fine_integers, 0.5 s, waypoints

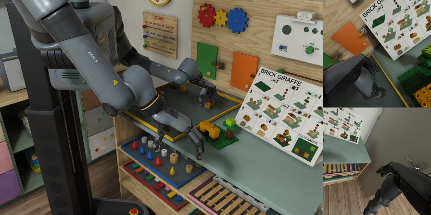R 395 -315 986, 0 0 -100, 100 0 0, 96, tips 17 -13 122, 29 106 123, 6 107 125, -18 107 121. L 497 309 817, 2 -1 -100, -75 -66 -1, 50, tips 16 -14 124, 27 -80 125, 6 -80 124, -13 -40 66. Base. Camera 438 -987 1464, -11 88 -47, 99 12 -1
39498,-31459,98619,-22210,-22212,1,9600,1683,-1272,12193,2906,10597,12349,560,10700,12461,-1797,10680,12108,49658,30900,81685,-28636,12878,-348,4985,1646,-1355,12351,2653,-7966,12496,560,-8015,12425,-1313,-4048,6650,0,0,0

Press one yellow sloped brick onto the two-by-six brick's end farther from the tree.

39512,-31513,98586,-22208,-22214,2,9600,1682,-1267,12195,2905,10594,12350,560,10697,12462,-1797,10676,12109,48239,49076,80011,-28313,13427,-264,5037,1637,-1369,12352,2650,-7986,12497,560,-8021,12421,-1332,-4046,6661,6,0,-4
